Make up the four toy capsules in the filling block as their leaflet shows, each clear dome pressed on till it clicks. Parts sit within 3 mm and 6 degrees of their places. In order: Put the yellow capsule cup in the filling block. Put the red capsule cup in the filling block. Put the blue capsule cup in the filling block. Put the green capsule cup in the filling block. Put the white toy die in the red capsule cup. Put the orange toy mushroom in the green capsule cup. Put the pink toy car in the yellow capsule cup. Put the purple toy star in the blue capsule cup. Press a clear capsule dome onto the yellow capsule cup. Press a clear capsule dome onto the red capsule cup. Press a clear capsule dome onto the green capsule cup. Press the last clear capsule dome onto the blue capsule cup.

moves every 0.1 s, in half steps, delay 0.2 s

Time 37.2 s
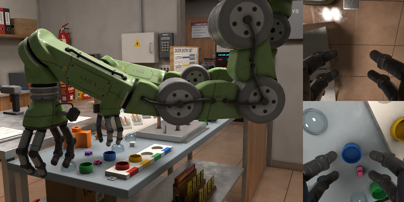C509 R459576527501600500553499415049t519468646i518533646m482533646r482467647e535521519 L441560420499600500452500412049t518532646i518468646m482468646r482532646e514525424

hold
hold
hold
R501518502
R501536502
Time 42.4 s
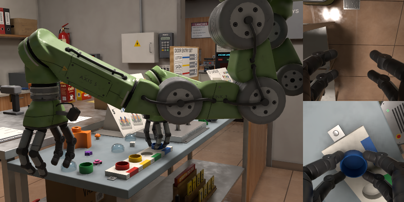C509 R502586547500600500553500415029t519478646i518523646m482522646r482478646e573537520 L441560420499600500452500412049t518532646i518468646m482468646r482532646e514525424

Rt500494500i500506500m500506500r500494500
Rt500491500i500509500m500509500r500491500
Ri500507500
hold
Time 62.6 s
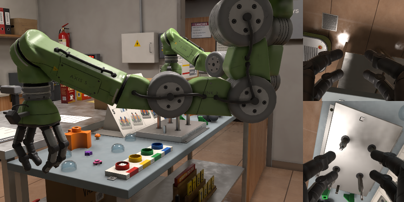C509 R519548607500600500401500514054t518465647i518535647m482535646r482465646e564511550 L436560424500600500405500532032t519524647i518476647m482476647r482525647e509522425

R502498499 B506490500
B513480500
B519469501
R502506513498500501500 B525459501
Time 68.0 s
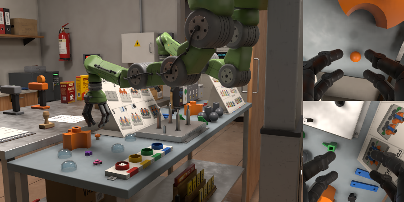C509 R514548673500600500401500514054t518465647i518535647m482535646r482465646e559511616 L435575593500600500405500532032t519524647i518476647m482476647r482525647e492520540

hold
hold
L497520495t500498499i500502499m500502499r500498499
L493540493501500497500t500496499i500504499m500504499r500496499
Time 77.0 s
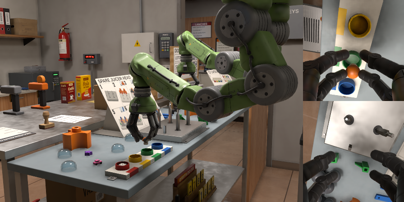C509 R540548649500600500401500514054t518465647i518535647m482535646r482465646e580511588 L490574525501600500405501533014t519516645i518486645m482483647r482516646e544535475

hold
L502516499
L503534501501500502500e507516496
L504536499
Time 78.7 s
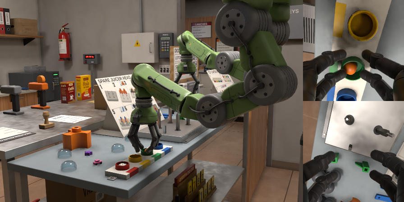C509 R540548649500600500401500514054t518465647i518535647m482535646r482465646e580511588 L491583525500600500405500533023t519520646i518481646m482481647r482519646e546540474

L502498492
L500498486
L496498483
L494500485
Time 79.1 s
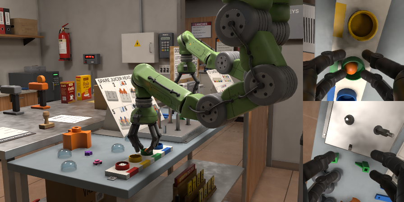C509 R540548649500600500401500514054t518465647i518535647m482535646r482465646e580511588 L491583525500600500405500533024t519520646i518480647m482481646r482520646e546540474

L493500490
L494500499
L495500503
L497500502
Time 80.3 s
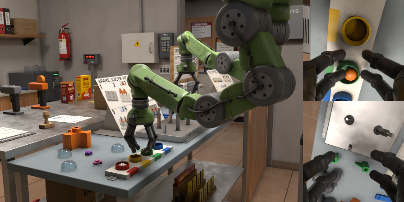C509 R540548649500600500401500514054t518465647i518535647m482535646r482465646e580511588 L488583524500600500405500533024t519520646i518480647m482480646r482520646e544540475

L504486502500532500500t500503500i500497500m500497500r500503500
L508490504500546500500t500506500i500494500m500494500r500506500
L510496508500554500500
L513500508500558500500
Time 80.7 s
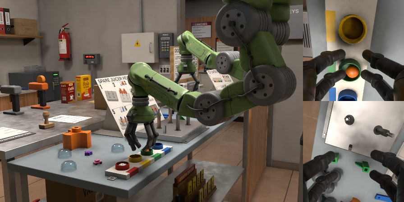C509 R540548649500600500401500514054t518465647i518535647m482535646r482465646e580511588 L488581525500600500412500547027t519522646i518479647m482479646r482521646e544539475

L512502507500554500500
L508506502500532500500
L507510496
L504508492500502500500
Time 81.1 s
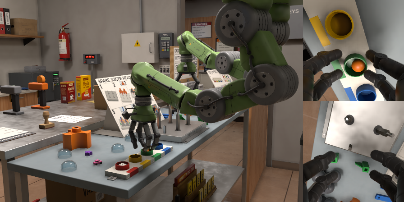C509 R540548649500600500401500514054t518465647i518535647m482535646r482465646e580511588 L490582527500600500436500577036t519526646i518474647m482474647r482526646e545536475

L503502493
L503500493
L503498493
L502498492
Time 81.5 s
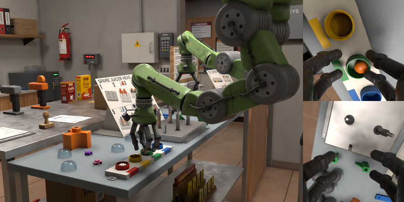C509 R540548649500600500401500514054t518465647i518535647m482535646r482465646e580511588 L491583526500600500438500578036t519526646i518474647m482474647r482526646e546537474

L504500492
L503500493
L501498497
L498492501
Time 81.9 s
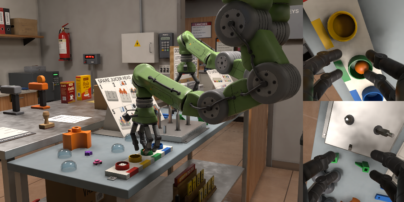C509 R540548649500600500401500514054t518465647i518535647m482535646r482465646e580511588 L491583525500600500438500578036t519526646i518474647m482474647r482526646e547537473

L499488506
hold
hold
hold
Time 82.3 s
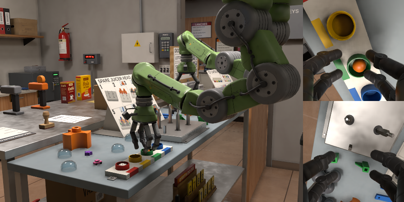C509 R540548649500600500401500514054t518465647i518535647m482535646r482465646e580511588 L491582525500600500438500578036t519526646i518474647m482474647r482526646e546536474

L501478497t500495500i500505500m500505500r500496500
L495456496
L471442489t500495500i500505500m500505500r500496500e477474513
L441442480t500496500i500505500m500505500r500496500e456478520
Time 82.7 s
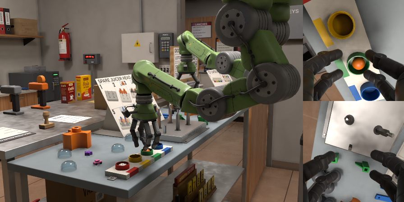C509 R540548649500600500401500514054t518465647i518535647m482535646r482465646e580511588 L491580525500600500438500578034t519525646i518475647m482475647r482525646e546535474

L416456472t499500500i500501500m500501500r500499500
L401474468t500496499i500506498m500506498r500494499
L394490465t500499500i500501500m500501500r500499500
L394498465t500498499i500503499m500503499r500497499
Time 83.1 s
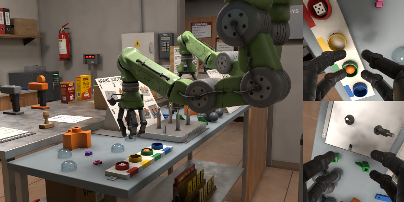C509 R540548649500600500401500514054t518465647i518535647m482535646r482465646e580511588 L477568521500600500438501578023t518520646i518481647m482481646r482520646e538530478

L400508466t500495499i500508498m500508498r500493498
L405518467t500499500i500501500m500501500r500499500
L427536474t500496500i500505499m500505499r500494499
L453546484t500503501i500495502m500495502r500503502
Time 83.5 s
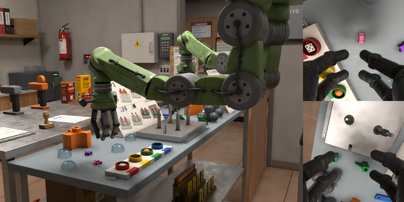C509 R540548649500600500401500514054t518465647i518535647m482535646r482465646e580511588 L455569515501600499438501578013t519515645i518487645m482487645r482515645e523526481

L478534493
hold
hold
Lr500501500
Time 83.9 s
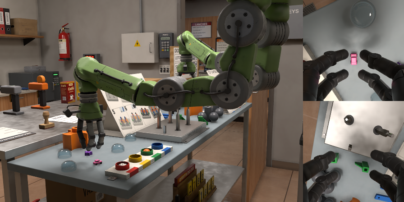C509 R540548649500600500401500514054t518465647i518535647m482535646r482465646e580511588 L445576512501600499438501578018t519517646i518484646m482484646r482516647e515529482

L502500499501500502500
hold
L501510497
L501530497500496500500e500510500
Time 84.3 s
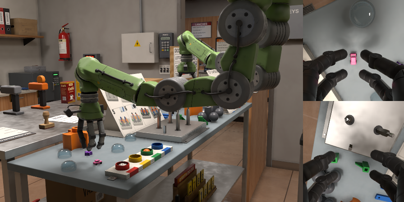C509 R540548649500600500401500514054t518465647i518535647m482535646r482465646e580511588 L446576512500600500438500578019t519518646i518482647m482483647r482518647e515529481

L503542498500494500500e503514498
L502540499500494500500
L502532499t500496500i500505500m500505500r500495500
L501524497501498502500
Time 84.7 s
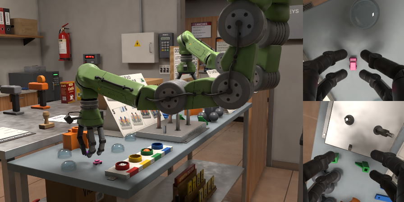C509 R540548649500600500401500514054t518465647i518535647m482535646r482465646e580511588 L446583512500600500436500576019t519518646i518482647m482483647r482518647e515531481

L502516499t500496500i500505500m500505500r500495500
L502506499t500496500i500506500m500505500r500495500
Lt500496500i500505500m500505500r500495500
Lt500496500i500506500m500505500r500495500
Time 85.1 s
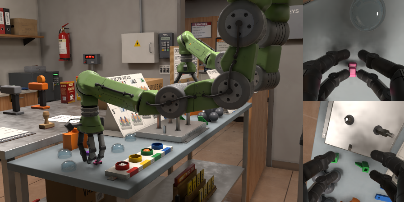C509 R540548649500600500401500514054t518465647i518535647m482535646r482465646e580511588 L446587512500600500434500576010t519513646i518487647m482487647r482513647e516534481

Lt500496501i500506500m500506500r500494500
Lt500496500m500501499r500499499
Lt500495500m500500499r500500499
L502502496t500496498i500506497m500508497r500493497
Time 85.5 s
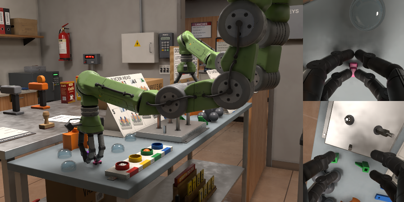C509 R540548649500600500401500514054t518465647i518535647m482535646r482465646e580511588 L445587512499600500434499576000t519509647i518494647m482491648r482509648e516534481

Li500507497r500492498
L501492497t500497498
L502478499
L505454497500498500500
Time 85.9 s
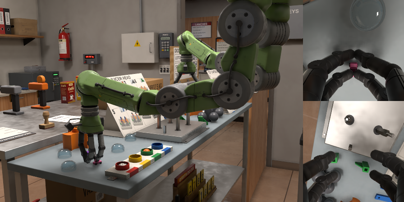C509 R540548649500600500401500514054t518465647i518535647m482535646r482465646e580511588 L446587512499600500435500576000t519507647i518495647m482493647r482508647e516534481

L512434497500492500500m500507497
L533430495500486500500
L561444490500480500500t500497498
L581464488499476498500i500505497
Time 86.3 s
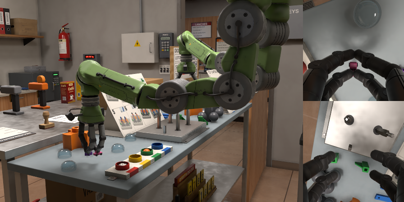C509 R540548649500600500401500514054t518465647i518535647m482535646r482465646e580511588 L447577512499600500432499573000t519507647i518495647m482493647r482507647e516530481

L592484486501476497500
L595496487501476497500t500497499
L590504487499476498500
L579514488499478498500
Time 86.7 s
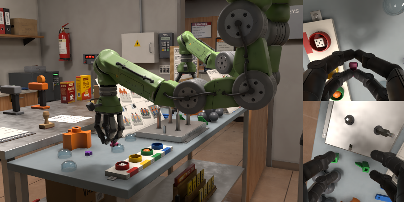C509 R540548649500600500401500514054t518465647i518535647m482535646r482465646e580511588 L462570510499600500422499562000t519508646i518495646m482493647r482507647e529530477

L564524491501482497500
L542524494501488497500
L519514497499494498500
Li500504498
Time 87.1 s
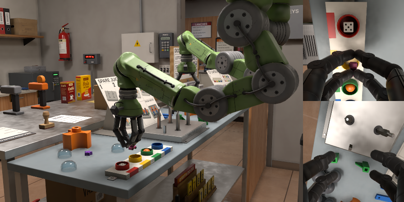C509 R540548649500600500401500514054t518465647i518535647m482535646r482465646e580511588 L479574508499600501412499548000t519508646i518495646m482493647r482507647e543535471

Lt500498498
hold
Lt500498499
L501508497
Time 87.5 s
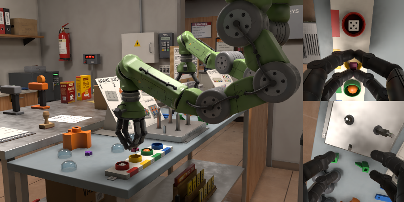C509 R540548649500600500401500514054t518465647i518535647m482535646r482465646e580511588 L480575508499600500412500547000t519508646i518495646m482493647r482507647e544536470

L501526497502498499500
L501536497
L502534499
L502528499
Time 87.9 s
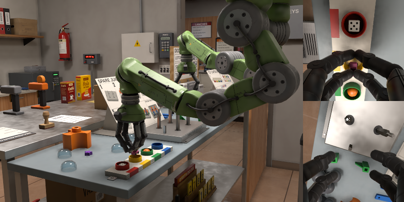C509 R540548649500600500401500514054t518465647i518535647m482535646r482465646e580511588 L480578507500600500411500546000t519508646i518495646m482493647r482507647e544537470

L502522499
L501514497t500498499i500503499m500506497r500494497
Lt500501499i500499499m500502498r500498498
Lt500503500i500494500m500498499r500502499
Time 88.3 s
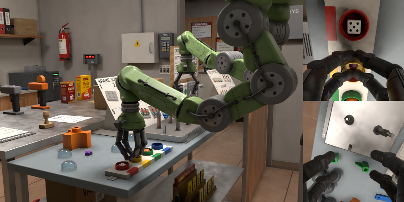C509 R540548649500600500401500514054t518465647i518535647m482535646r482465646e580511588 L480584508500600501411500546000t519508646i518495646m482493647r482507647e545542470

Lt500504501i500493501m500497500r500503500
L502498499m500497500r500503500
L502492499t500501500
L503488498t500505500i500494500m500494500r500506500
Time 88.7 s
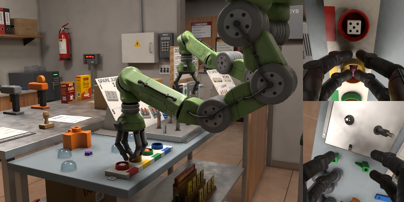C509 R540548649500600500401500514054t518465647i518535647m482535646r482465646e580511588 L480584508500600501411500546006t519511646i518490646m482491646r482509646e545542470

L502484496
L501486497i500496500
Lt500501500i500499500
hold
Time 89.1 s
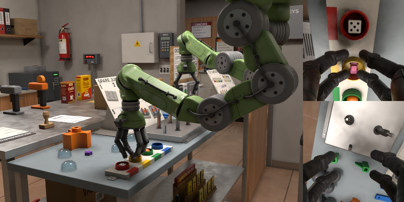C509 R540548649500600500401500514054t518465647i518535647m482535646r482465646e580511588 L481582507500600501411500546016t519516647i518484647m482486646r482514647e545541470

hold
L502480499500498500500t500505500i500495500m500494500r500506500
L498460501500492500500t500509500i500491500m500490500r500509500
L483444511500474500500
L464440525500454500500t500504500m500495500r500505500
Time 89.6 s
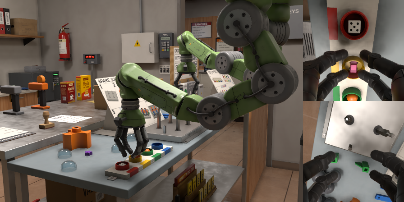C509 R540548649500600500401500514054t518465647i518535647m482535646r482465646e580511588 L480580507500600500411500546019t519517647i518483647m482483646r482517647e545540470

L440450540500442500500
L425468550500438500500e420466549
L420482557500436500500e418466550
L418490558500436500500e423466550
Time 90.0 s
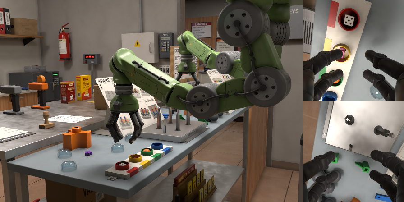C509 R540548649500600500401500514054t518465647i518535647m482535646r482465646e580511588 L473569513500600500402500518034t519525647i518475647m482475646r482524647e535533476

Re498498501 L420500557501436502500e423476550
L420504557502436503500
L423516554502438503500
L429524548502440503500
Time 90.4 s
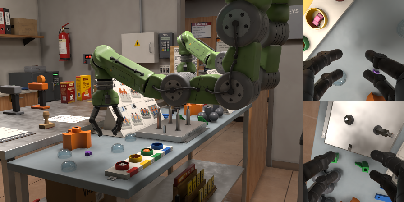C509 R540548649500600500401500514054t518465647i518535647m482535646r482465646e580511588 L456567525501600499404501471034t519525647i518475647m482475646r482525647e518525487

L449540535502448503500
L470548520502458503500
L488534508502474503500
hold
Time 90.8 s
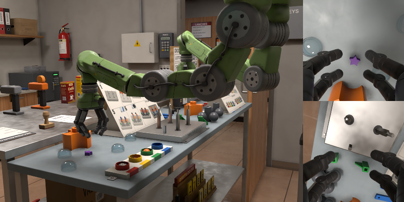C509 R540548649500600500401500514054t518465647i518535647m482535646r482465646e580511588 L441572536501600499425500434034t519525647i518475647m482475646r482525647e505524496

hold
L502502496
L501504497
L502520499
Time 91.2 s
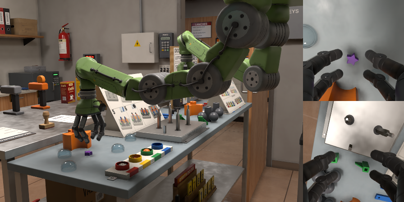C509 R540548649500600500401500514054t518465647i518535647m482535646r482465646e580511587 L439576537500600500433500425034t519525647i518475647m482475646r482525647e504526496

L502538499500502500500
L502542499
L502536499500502500500
L502526499
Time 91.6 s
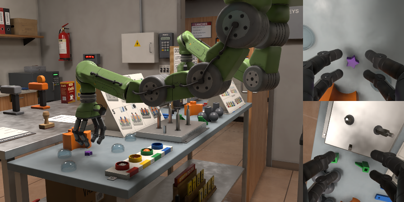C509 R540548649500600500401500514054t518465647i518535647m482535646r482465646e580511588 L439581538500600500433500426034t519525647i518475647m482475646r482525647e504528496

L502518499
L502510499
hold
hold
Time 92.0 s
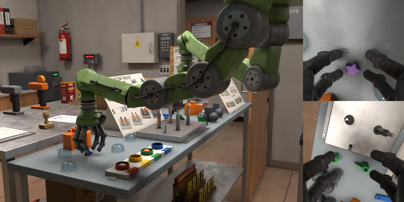C509 R540548649500600500401500514054t518465647i518535647m482535646r482465646e580511588 L439587538500600500432500426034t519525647i518475647m482475646r482525647e504530496

Lt500497500i500503500m500503500r500497500
Lt500492500i500509500m500508500r500492500
Lt500488500i500512500m500512500r500488500
Lt500498499i500503499m500503499r500497499
Lt500495498i500509497m500508497r500491497
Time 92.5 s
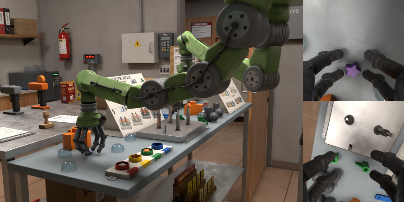C509 R540548649500600500401500514054t518465647i518535647m482535646r482465646e580511588 L439588538500600500432500426028t519522647i518478647m482478647r482522647e505531496

Lt500493497i500511496m500511496r500489496
Lt500491498i500512497m500512497r500488497
Lt500494498i500508497m500513496r500487496
Lt500496499i500505498m500514495r500486495
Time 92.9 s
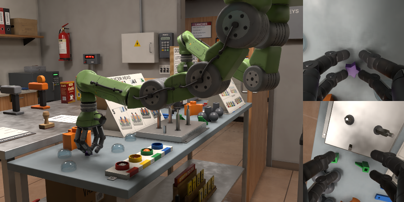C509 R540548649500600500401500514054t518465647i518535647m482535646r482465646e580511588 L439588538500600500432500426009t519513645i518489645m482484646r482516646e505531496

Lt500497499i500505498m500515494r500484494
Lt500499500i500501500m500511496r500488496
Lt500504501i500494502m500505498r500495498
Lt500504501
Lt500502501i500498501m500507498r500492498
Lt500496499i500506498m500513495r500487495
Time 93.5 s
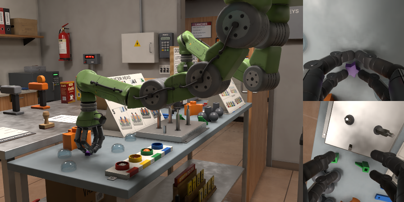C509 R540548649500600500401500514054t518465647i518535647m482535646r482465646e580511588 L439588538500600500432500426000t519508644i518495643m482484646r482516647e505531496

Lt500494498i500509496m500516494r500484494
Lt500495498
hold
Lt500503501i500495502m500506498r500494498
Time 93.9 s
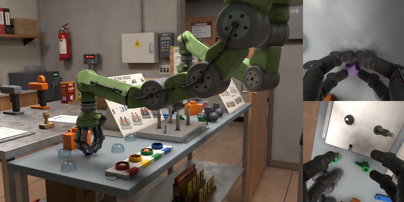C509 R540548649500600500401500514054t518465647i518535647m482535646r482465646e580511588 L439588538500600500432500426000t519508644i518495643m482484646r482515647e505531496

Lt500504501i500494502m500505498r500495498
Lt500504501i500495502
Lt500499499i500502499m500510496r500490496
Lt500494498i500509497m500516494r500485494
hold
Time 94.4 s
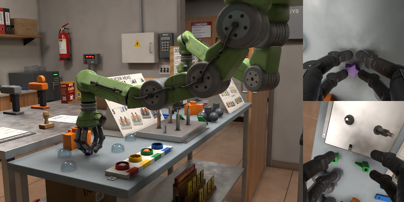C509 R540548649500600500401500514054t518465647i518535647m482535646r482465646e580511588 L439588538500600500432500426005t519512645i518491644m482484646r482515646e505531496

hold
Lt500500501i500500499m500512496r500489496
Lt500504501i500494502m500505498r500495498
Lt500504501
Lt500501500i500498501m500508497r500493497
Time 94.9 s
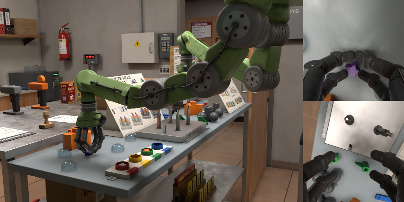C509 R540548649500600500401500514054t518465647i518535647m482535646r482465646e580511588 L439588538500600500432500426000t519509644i518495643m482484646r482515646e505531496

Lt500496498i500506497m500513495r500487495
Lt500493497i500509496m500516494r500484494
Lt500495498i500507497
hold
